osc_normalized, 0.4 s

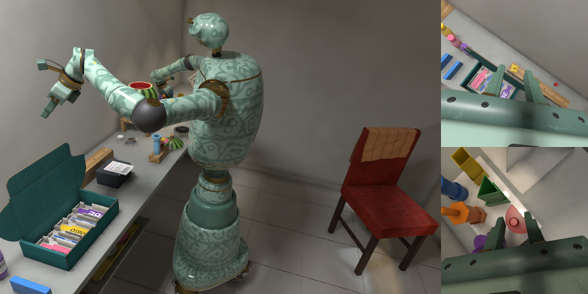R 334 -713 119, -37 -37 -85, -71 71 0, 34. L 574 355 463, 61 8 -78, 14 -99 0, 34. Base. Camera 64 1229 888, -5 -87 -50, -100 0 10

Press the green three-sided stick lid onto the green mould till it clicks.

[0.112, 0.160, 0.415, 0.000, -0.002, 0.218, 0.37, 0.000, 0.000, 0.000, 0.000, 0.000, 0.000, 0.37, 0.000, 0.000, 0.000]
